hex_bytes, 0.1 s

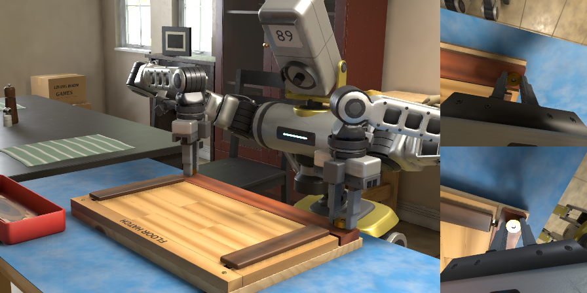R -66 372 1327, 0 100 0, 32 0 95, 27. L 224 371 992, 0 100 0, 65 0 -76, 27. Base. Camera 1287, 0 23 97, 100 -1 0

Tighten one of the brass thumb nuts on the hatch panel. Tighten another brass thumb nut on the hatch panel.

800800800800800AAEFF77FD805800801802AB3FFF800800800
